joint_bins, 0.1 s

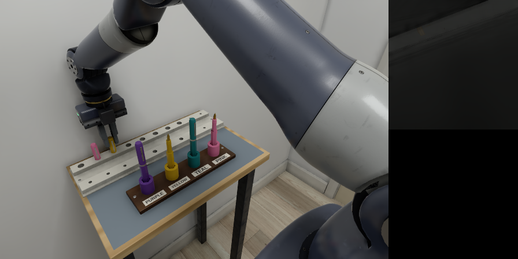R joints -12 64 53 0 63 12, 646 127 40, 0 0 -100, 0 -100 0, 15. Torso joints 517. Base. Camera 81 258 434, 66 -49 -57, -61 -79 -3

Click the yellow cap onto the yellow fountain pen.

128 124 129 128 131 128 0 128 128 128 128
